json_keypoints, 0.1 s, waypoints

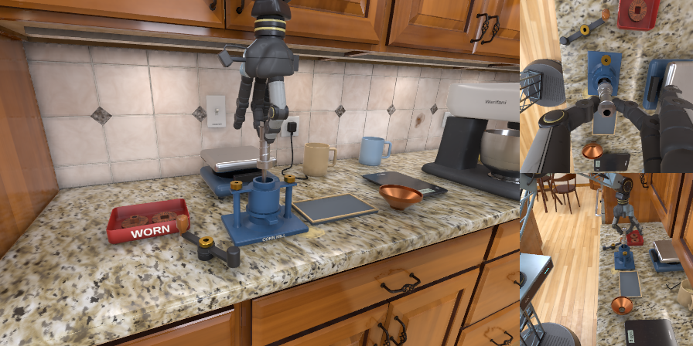R 565 453 1148, 5 1 -100, 97 23 5, 15, tips 0 -21 175, 30 103 173, 0 18 177, -30 97 176. Camera 24 553 1234, 94 -15 -31, -16 -99 2
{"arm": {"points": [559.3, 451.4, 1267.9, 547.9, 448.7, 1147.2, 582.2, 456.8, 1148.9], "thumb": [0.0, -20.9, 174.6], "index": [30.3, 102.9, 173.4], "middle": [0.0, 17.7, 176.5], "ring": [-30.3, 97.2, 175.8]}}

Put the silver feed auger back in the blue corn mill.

{"arm": {"points": [558.6, 451.3, 1221.7, 554.3, 450.1, 1101.3, 574.7, 455.4, 1102.4], "thumb": [0.0, 8.4, 160.0], "index": [30.3, 107.7, 170.2], "middle": [0.0, -24.9, 151.5], "ring": [-30.3, 97.5, 175.7]}}
